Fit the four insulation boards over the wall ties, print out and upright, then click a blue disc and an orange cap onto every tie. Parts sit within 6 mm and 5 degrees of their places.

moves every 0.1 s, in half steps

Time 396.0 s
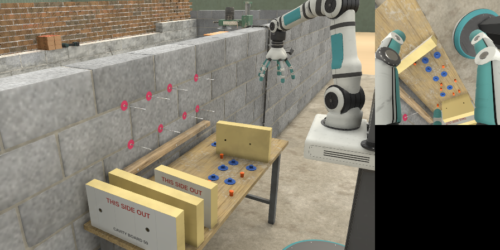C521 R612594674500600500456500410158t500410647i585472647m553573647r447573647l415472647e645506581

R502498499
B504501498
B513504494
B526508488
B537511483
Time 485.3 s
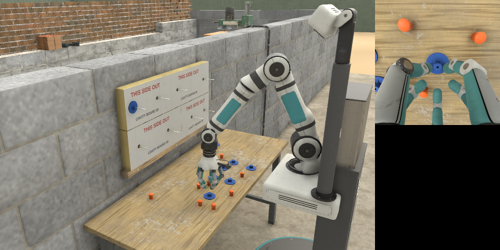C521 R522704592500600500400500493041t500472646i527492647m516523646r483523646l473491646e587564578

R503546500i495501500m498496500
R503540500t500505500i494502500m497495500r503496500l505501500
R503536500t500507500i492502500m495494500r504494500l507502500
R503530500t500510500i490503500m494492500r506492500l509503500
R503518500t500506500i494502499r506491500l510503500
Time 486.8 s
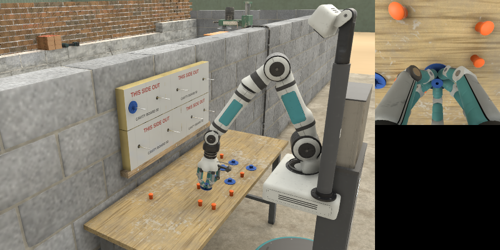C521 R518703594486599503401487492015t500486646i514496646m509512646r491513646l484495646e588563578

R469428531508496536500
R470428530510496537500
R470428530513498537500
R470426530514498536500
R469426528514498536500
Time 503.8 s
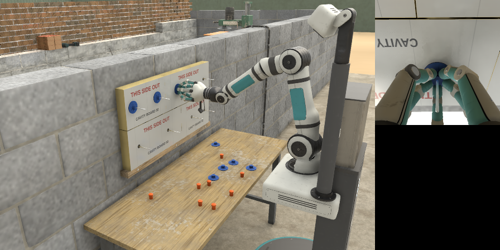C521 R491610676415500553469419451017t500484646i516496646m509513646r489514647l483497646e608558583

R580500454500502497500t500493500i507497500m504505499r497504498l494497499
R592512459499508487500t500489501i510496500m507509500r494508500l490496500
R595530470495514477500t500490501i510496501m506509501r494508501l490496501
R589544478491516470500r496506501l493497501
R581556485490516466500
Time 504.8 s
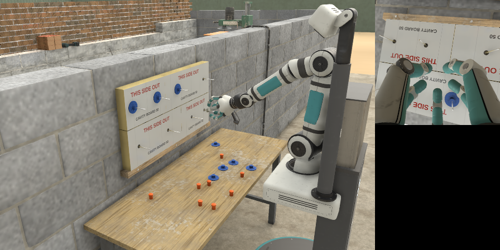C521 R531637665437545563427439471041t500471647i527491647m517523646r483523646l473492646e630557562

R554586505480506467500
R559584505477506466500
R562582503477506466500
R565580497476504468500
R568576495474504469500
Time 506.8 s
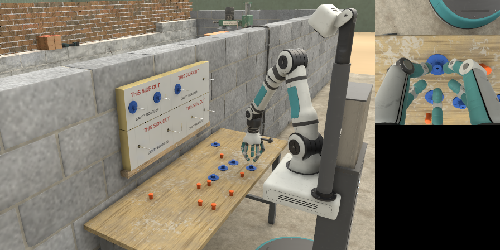C521 R584702659500600500400500493041t500471647i527491647m517523646r483523646l472492646e610562599

R500520500t500505500i495502500m497496500r502497500l504501500
R499540501t500505500
R500546500500498500500t500505500i494502500m497496500r502497500l504501500
R500540500t500505500i494501500m497495500r503496500l505501500
R500534500501500501500t500508500i492502500m495494500r505493500l508502500
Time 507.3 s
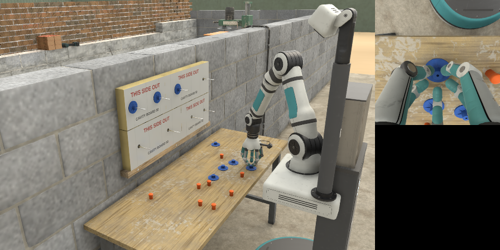C521 R584711660500600500400500493030t500478647i521493647m513518647r486519646l477493646e607565606

R500532500t500505500m494492500r506491500l510503500
R501520499t500505500i494502499m497496500r504494500l507502500
Rt500505500i495502500m497495500r503496500l505502500
Rt500502498i497501498m498497498r502498498l502501498
Rt500506496i492503495m495492495r505493495l507503495
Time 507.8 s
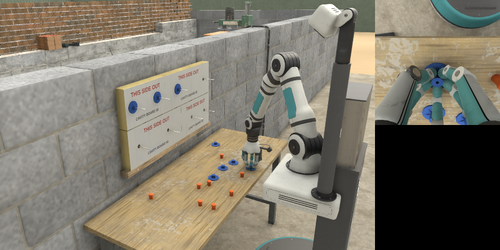C521 R583715660500600500400500493017t500484648i515495648m509513648r490513648l484495647e605567609

Rt500509494i487504491m492488491r509489491l512504492
R501498499t500510495i487505492r509489492l513504492
R500480500503500500500
R498460507506500500500r507489493
R491448522517504504500
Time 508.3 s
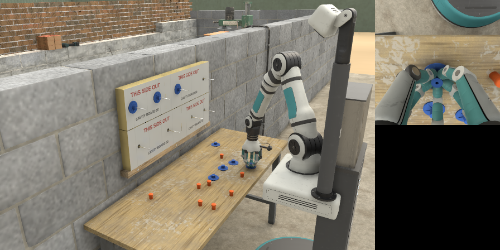C521 R583712660500600502400500493014t500485646i513495646m508512646r491513646l485495646e607565606

R483446535525506507500
R477446543531506510500
R474446546535506511500
R470444547536506516500
R468442545535506517500
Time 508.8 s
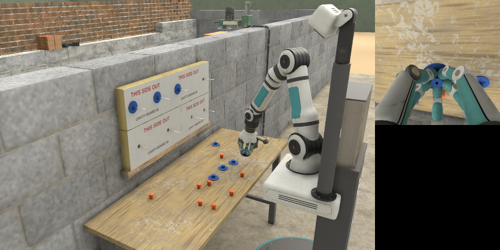C521 R576697673491595530400491498014t500485646i513495646m508512646r491513646l485495646e611560594

R470440547532504520500
R468436548532502523500i489506493
R468434548531502525500
R470432547529502525500
R472430550529500525500
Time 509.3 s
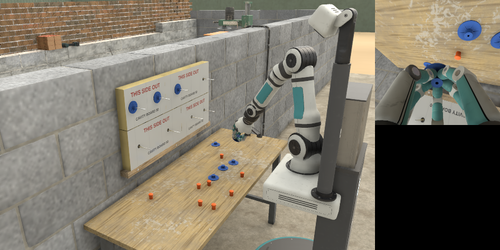C521 R567680686474579556404472495014t500485646i513495646m508512646r491513646l485495646e614558587

R472428553528498528500
R472424553526496531500
R472422553523494531500
R474418551521490529500
R475418550520488531500
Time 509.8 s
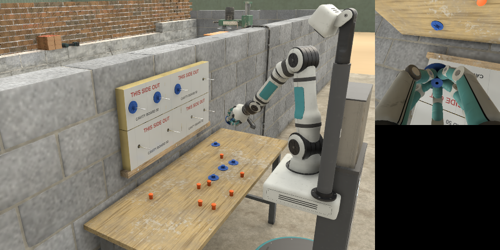C521 R559659701453555569415450482014t500485646i513495646m508512646r491513646l485495646e616558586

R477416549518488532500
R477416546517486533500
R478412544514486533500
R481412542511484533500t500509495i489506493r506488493l513503493
R483412540511482533500
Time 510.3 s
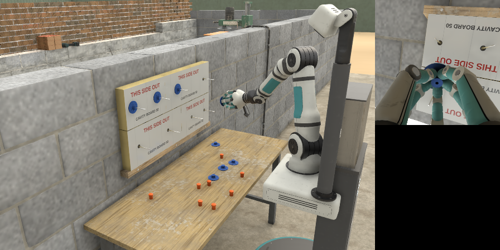C521 R551635713432528568437431465014t500485646i513495646m508512646r491512646l485495646e616559590

R485412540508482533500
R486412538507480531500
R484416536507480531500
R479432536506482524500
R475452531504488516500
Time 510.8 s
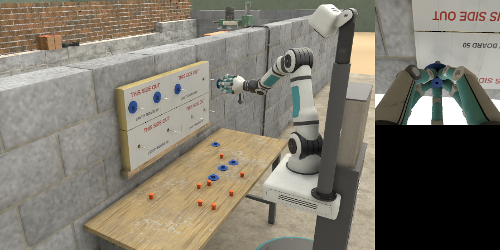C521 R546613723417504555464420451014t500485646i513495646m508512646r490512646l485495646e616562601

R484474518501494510500
Rm494488493
hold
hold
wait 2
R500498497
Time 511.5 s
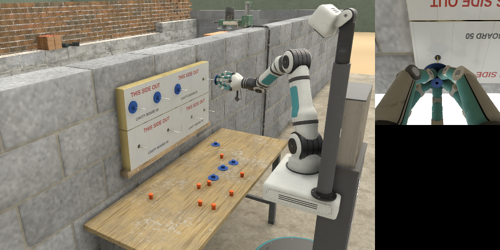C521 R544610725415500553469419450014t500485646i513495646m508512646r490512646l485495646e615563603

hold
hold
hold
R491498502
R481500509
R477500513
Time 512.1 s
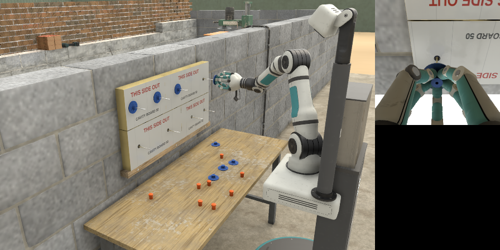C521 R542610726415500553469419450014t500485646i513495646m508512646r490512646l485495646e614563604

R478498512
R487498507
hold
hold
hold
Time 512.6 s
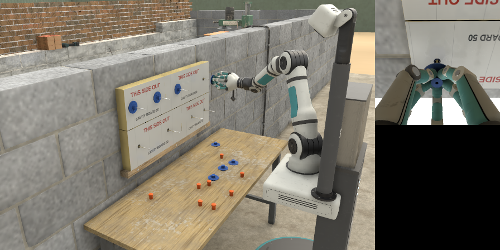C521 R539610728415500553469419450014t500484646i513495646m508512646r490512646l485495646e613564606

R478498512t499515491i481508488m490482487r512482487l520507488
R456498526t499522485i473511479m484475478r517475478l528510479
R446498533r518475478l529510479
R451498529i473511479m484475478l529509478
R461498522r516474478
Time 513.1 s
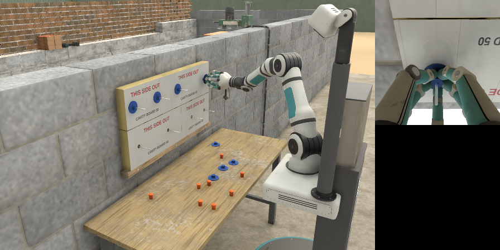C521 R527610735415500553469419450013t500486645i512495646m508511646r492512646l486496646e609568613

R471496516
R478496512
R480498510i472510478m483475478r518475478
R481498509
R481498509
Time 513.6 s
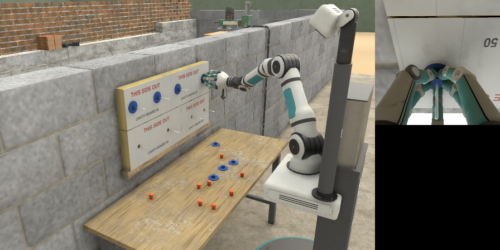C521 R525610737415500553469419451013t500486645i512495645m508511645r492512646l486496646e607570615

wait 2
R487498507t500511494i485505490m490486490r510486490l516505490
R491498502t500501500i499500500m500499500r500499500l501500500
R497498500t500499500i501500500m500501500r500501500l499500500
R502498496m500501500r500501500
R513498488t500499499i501500499m500500499r500500499l500500499
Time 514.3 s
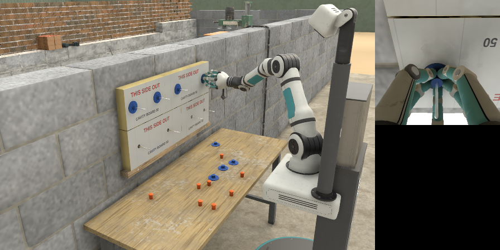C521 R525610737415500553469419450017t500483646i514494646m508513646r490514646l484495646e607569615

R531498477m501500499r500500499l500500499
R558496463t500495499i505499500m504504499r497503499l497499499
R574498454501502499500t500491501i510497501m507508501r494507500l493497500
R568500459502512493500t500489501i512497501m508510501r493509501l490496501
R555508471502522487500l492497501
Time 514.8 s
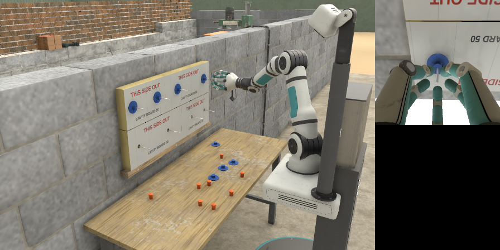C521 R539610728417501556466420451032t500475646i522492646m514519646r486519646l477492646e613564605

R543518482502528482500
R536528489500532479500
R530538494495530474500
R527548497491528473500
R522556504488526473500
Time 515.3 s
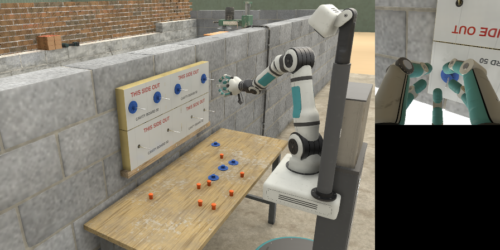C521 R549620726437518575439429465041t500471646i527491646m517523646r483523646l473491647e615560594

R517562509484522471500
R511568515481520471500
R508572517481518471500
R503576519479514471500
R502578520476512471500i501500500
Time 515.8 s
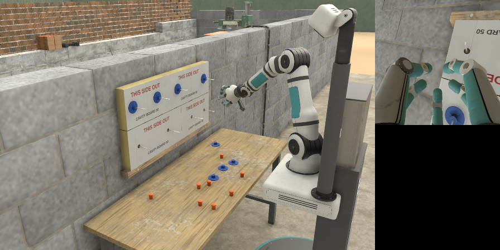C521 R552639730459545579417445488041t500471646i527491646m517523646r483523646l473491647e611561598

R503582519473510473500
R505584517471510475500
R513582518471506475500
R518582516470504476500
R519582515467502479500
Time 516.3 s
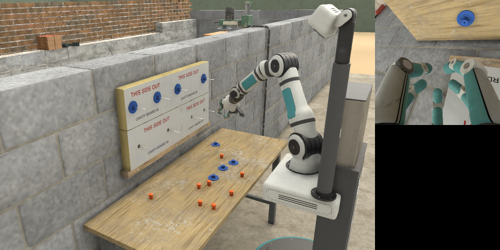C521 R555663735478572566406466506041t500471646i528491646m517523646r483523646l473491647e604569612

R518580516465500480500
R513574518464496484500
R506570516464492487500
R497566514465488489500
R487564512465486491500
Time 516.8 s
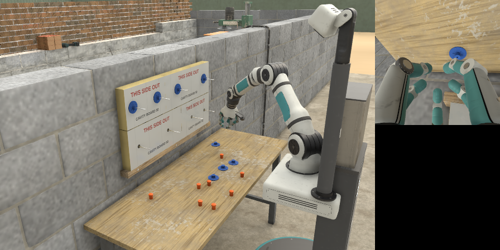C521 R557684739488592538402483509041t500471646i528491646m517523646r483523646l473491647e599583629

R480558508466484493500
R474554502466482496500
R472550496469482499500
R472546493472482499500
R475538493477484499500
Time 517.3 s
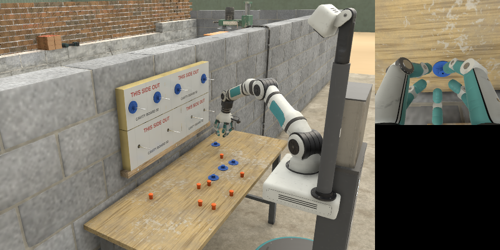C521 R550699738488599507401488497041t500471646i528491646m517523646r483523646l473491647e593605644

R479532495486488499500
R489516497494494500500
hold
R500496497
hold
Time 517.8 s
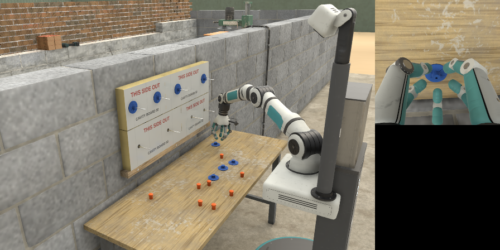C521 R547704738488599499401488493041t500471646i528491646m517523646r483523646l473491647e591613647

R497500500
R488512505
R480526510499500501500t500501500i499500500m499500500r501499500l502501500
R477536513t500504500i496501500m498497500r503496500l505502500
R480536513
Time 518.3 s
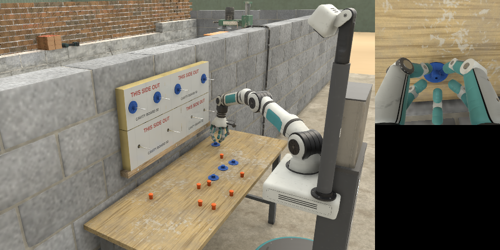C521 R544709740488599498401488493039t500473646i527491646m516523646r484522646l474492647e589622649

R483532511t500504500i496501500m498497500r503496500l505502500
R487526507t500504500i496501500m498497500r503496500l505502500
R494514503t500504500i496501500m498497500
R500502500501502499500t500504500i496501500m498497500
R513500499502502493500t500499500i499501499m499499499r501498499l502501499
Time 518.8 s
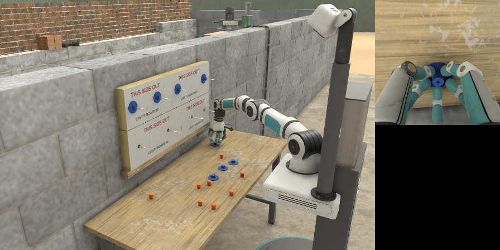C521 R541715742488599499401488493027t500479646i521493646m513518646r488517647l481494647e588632651

R524500500502500487500t500503498i494502497m496495497r504494497l507502496
R533500500501500486500t500506497i490503495m494492495r507490495l512504494
R530500500501500486500t500508496i488504494m493490494r508489493l513504493
R518500499502500490500r506492495l509503496
Rt500504498
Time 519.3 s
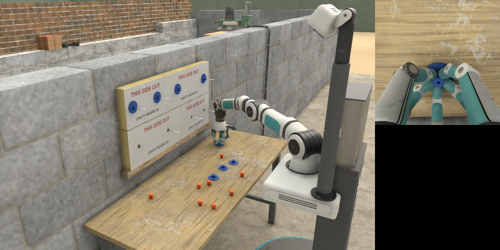C521 R547716742499600500400499493015t500484643i516494644m510513643r491511644l488496643e587632651

Rm495494497
hold
Rr505494496
R501494499
R503480500l508503495
R503464503504502502500
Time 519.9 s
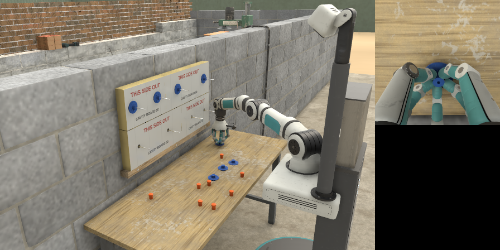C521 R548713743500600500400500493015t500484644i516494644m510513644r491511644l488496644e587631651

R505458509511506503500
R509464513518510505500
R511472515522512507500
R512474513527514508500
R512476508528512510500t500502499i493503497m497495497r504496497l506502497
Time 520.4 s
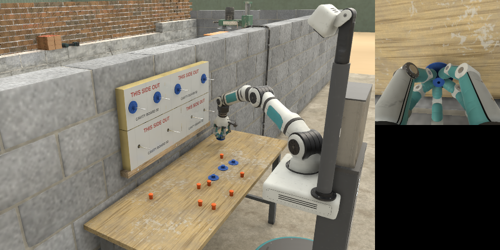C521 R550705747495598520400494503015t500484644i516494644m510513644r491511644l488496644e590613647

R513474502528512510500i492503496m496495496l506503496
R509474498527510508500t500501500i495502497m498497498r503498498l504502498
R503474494529508508500
R499474490529506511500
R498472489528504513500
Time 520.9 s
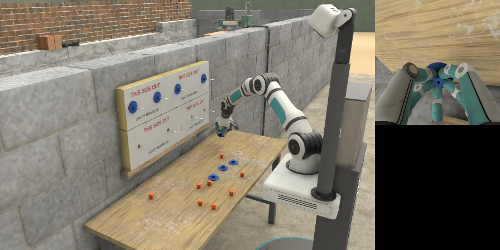C521 R551699747488589545402483508016t500483644i516494644m510513644r491512644l487496644e593595638

R495470488529502514500r503497498
R493470487529500514500i494503497m497496498l505502497
R492470485528498515500t500502499
R494470484526496520500r504496498l506502497
R499468482523492522500m496496497
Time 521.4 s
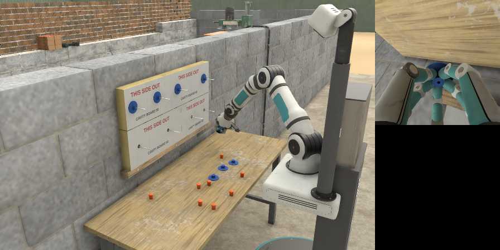C521 R549691744475572565406467500016t500484644i517494644m510513644r491512644l488496644e596585630

R507468480523492522500i493503497m496495497r504496497l506502496
R509468481520490525500t500503499
R511470479519490526500r504496497
R511468476517488528500
R511466476516486529500t500503498i492504495m495494496l507502496
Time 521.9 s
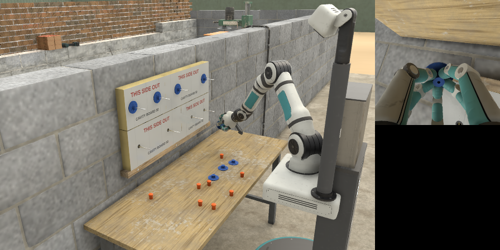C521 R550682739453551572417447484016t500484644i516494645m510513644r491512644l488496643e602578626

R508462476514484530500r504495497
R504462475513484532500t500504498i491504495r505494496l508503496
R501460475513482532500m495493496
R500458476513480532500
R498458477511480530500m495493495l508503495
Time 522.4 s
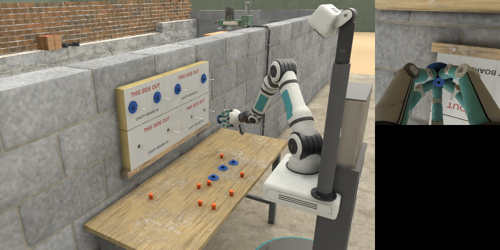C521 R550671732431526567439429465015t500484644i516495644m510513644r491511644l488496644e608577626

R495458477510480532500
R493458477510480532500
R491460478509480530500
R485466487506482524500m495493496
R479474495503484519500
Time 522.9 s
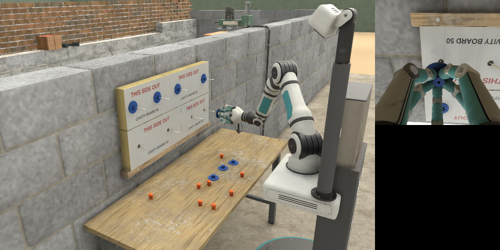C521 R547661728417503555465420452015t500484644i516495644m510513644r491511644l488496644e611580629

R485484498
R496494498501498504500
R501496499501500501500
R501498499r506495496
hold
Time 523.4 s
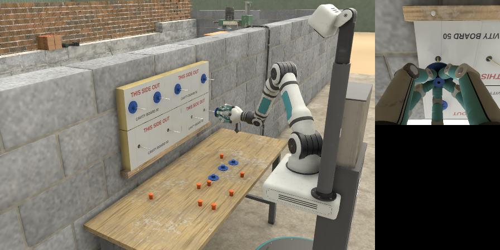C521 R545660728415500553469419450015t500484644i516494644m510513644r491512644l488496644e611581631

hold
R491496505i491504495m495493495
R481496512
R477496513
R480498510
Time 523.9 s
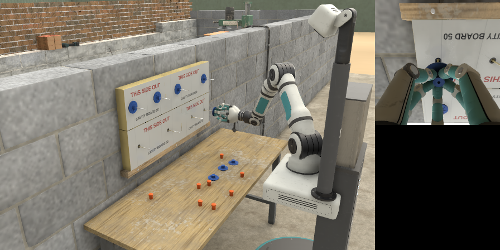C521 R541660730415500553469419450015t500484644i516494644m510513644r492512644l488496644e609582632

R490498507
hold
hold
R500498497
R496498501t500506496i488505492m493490493r507492494l511504493
R478498512t500512492i479508485m488483486r512484487l519507486
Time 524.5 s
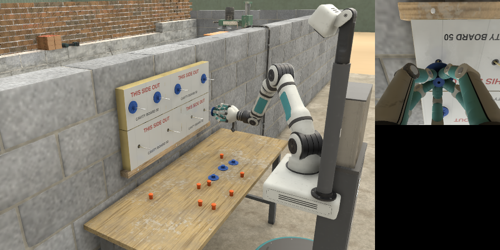C521 R539660731415500553469419450015t500485644i516495644m510513644r492511644l488497643e608583632

R458496525t500516490i475509482m485479483r515481483l523508482
R448498532i475509482m485479483r515481483l523508482
R451498529m485479483
R461498522
R471496516m485479482
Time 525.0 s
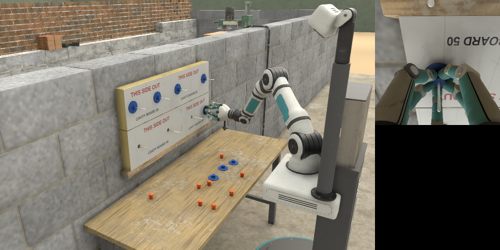C521 R527660739415500553469419450013t500486643i515495644m509513643r492510643l489497643e602588636

R477496513t500512492i478509484m487481484r514485486l520507485
R480496510m487481485
R480498510t500515490i476508483m486480484r515481483l522507483
hold
Rt500514491
hold
R484498506t500511493i481506488m489485489r511485488l517505488
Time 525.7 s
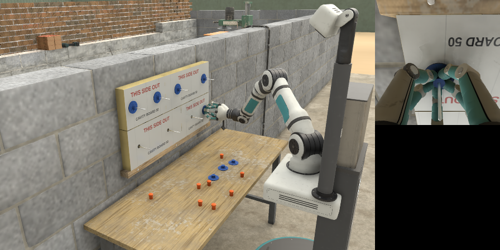C521 R526660740415500553469419450013t500486643i515495643m509513643r492510643l489497642e601590636

R487498504t500504498i493502497m496494497r504495497l506502497
R493498501t500499500i500501500m500500501r500500501l500501500
R497498500i501500500m500501500r500501500l500501500
R503498494m500501500l500500499
R513498488t500500499i501500499m501500499r500501499l500500499
